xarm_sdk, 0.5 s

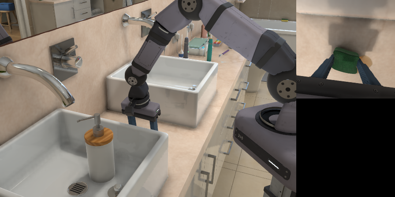R 282 -385 861, -14 -11 -98, 65 -76 -1, 72. Camera 595 471 1473, -32 -84 -44, -93 36 -1
arm.set_servo_cartesian([282.5, -384.6, 860.9, -179.3, 10.2, 40.7])
arm.set_gripper_position(477)

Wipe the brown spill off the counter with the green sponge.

arm.set_servo_cartesian([330.8, -451.6, 858.4, -179.5, 10.1, 40.8])
arm.set_gripper_position(463)
